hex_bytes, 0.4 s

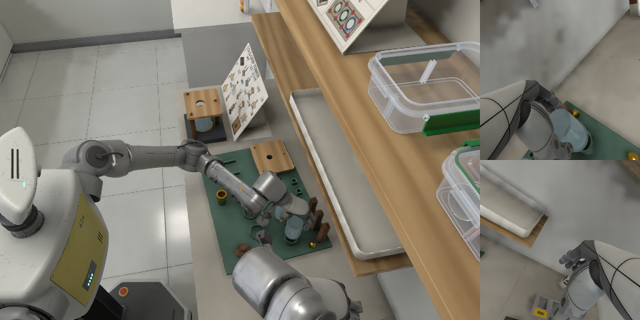R 146 671 172, 0 100 0, 100 0 1, 104, tips 9 -10 133, 25 112 135, 7 113 135, -11 113 131. L 199 1057 550, 0 100 -1, -99 0 13, 51, tips 13 -16 134, 26 -83 135, 7 -84 135, -11 -45 61. Base. Camera 1200, 0 78 62, 100 0 0

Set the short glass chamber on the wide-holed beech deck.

8008008008008008000008008008008008008008008008008008008007FC84A7E5800800800A5F7F38018008008008008008008008007ED7F5800800800
